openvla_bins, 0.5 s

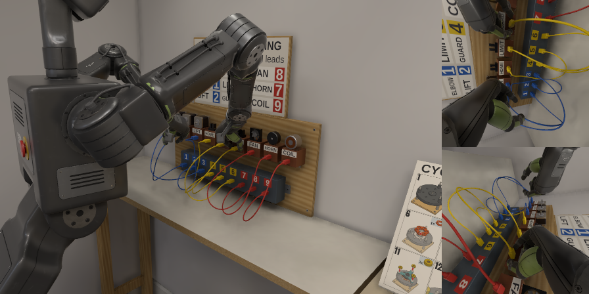R 49 -1 1188, 42 62 67, -75 -18 64, 12, tips 15 29 123, 15 69 125, 7 44 65, -10 42 57, -22 41 52. L -170 -20 1235, -37 53 76, -86 12 -50, 16, tips 15 -25 125, 15 -69 126, 6 -43 74, -10 -41 66, -21 -39 60. Base. Camera 509, 1 -96 -27

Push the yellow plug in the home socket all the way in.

115 113 106 128 133 128 42 128 128 128 128 126 128 128 128 132 128 128 130 128 128 130 132 126 128 127 136 130 42 128 128 128 128 128 128 128 128 128 128 128 128 128 128 128 128 128 128
